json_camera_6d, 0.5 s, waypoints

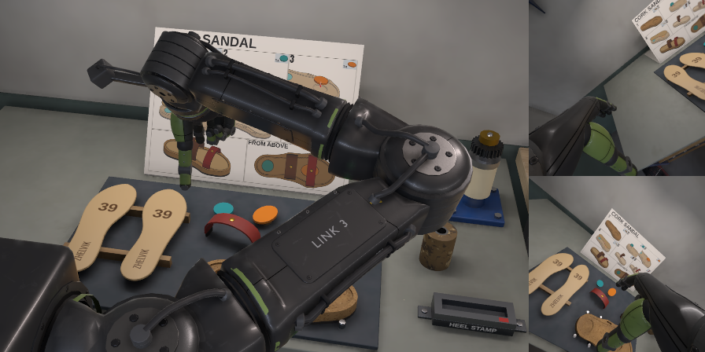R -98 -26 926, -1 81 59, 17 -58 80, 96, tips 15 -11 123, 24 104 125, 6 106 125, -10 40 68, -22 39 61. L -585 -49 940, -1 81 59, -16 58 -80, 96, tips 15 12 123, 21 -106 124, 4 -106 125, -13 -107 122, -28 -104 102. Base. Camera 790, 1 -81 -59
{"right": {"position": [-0.098, -0.026, 0.926], "rotation": [-0.986, -0.107, 0.130, 0.168, -0.576, 0.800], "gripper": 0.096, "thumb": [0.015, -0.011, 0.123], "index": [0.024, 0.104, 0.125], "middle": [0.006, 0.106, 0.125], "ring": [-0.010, 0.040, 0.068], "little": [-0.022, 0.039, 0.061]}, "left": {"position": [-0.585, -0.049, 0.940], "rotation": [0.987, 0.104, -0.124, -0.161, 0.579, -0.799], "gripper": 0.096, "thumb": [0.015, 0.012, 0.123], "index": [0.021, -0.106, 0.124], "middle": [0.004, -0.106, 0.125], "ring": [-0.013, -0.107, 0.122], "little": [-0.028, -0.104, 0.102]}, "base": [0.000, 0.000, 0.000]}

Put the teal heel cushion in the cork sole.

{"right": {"position": [-0.090, -0.010, 1.001], "rotation": [-0.991, 0.072, -0.112, -0.133, -0.586, 0.800], "gripper": 0.057, "thumb": [0.015, 0.011, 0.124], "index": [0.023, 0.082, 0.125], "middle": [0.006, 0.084, 0.125], "ring": [-0.010, 0.041, 0.066], "little": [-0.021, 0.039, 0.059]}, "left": {"position": [-0.585, -0.049, 0.940], "rotation": [0.987, 0.103, -0.124, -0.161, 0.579, -0.799], "gripper": 0.096, "thumb": [0.015, 0.012, 0.123], "index": [0.021, -0.106, 0.124], "middle": [0.004, -0.106, 0.125], "ring": [-0.013, -0.107, 0.122], "little": [-0.028, -0.104, 0.102]}, "base": [0.000, 0.000, 0.000]}
